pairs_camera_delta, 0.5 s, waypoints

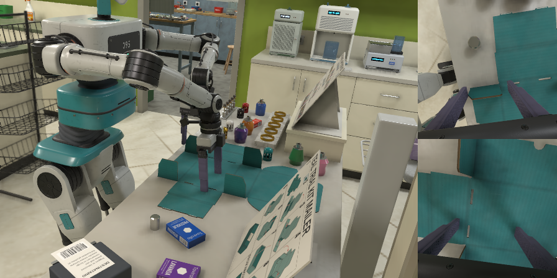R 8 131 1256, 2 94 35, 34 -34 88, 125. L -48 17 1445, -7 92 38, 94 19 -29, 90. Base. Camera 1415, 8 -92 -38

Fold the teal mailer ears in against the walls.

R: position x=-1 y=+13 z=+7 rotation rx=-0.2 ry=+0.0 rz=+0.0 grip=+3 | L: position x=+17 y=-4 z=-8 rotation rx=+0.0 ry=-0.4 rz=-0.1 | base forward=+0 left=+0 turn_left=+0.0
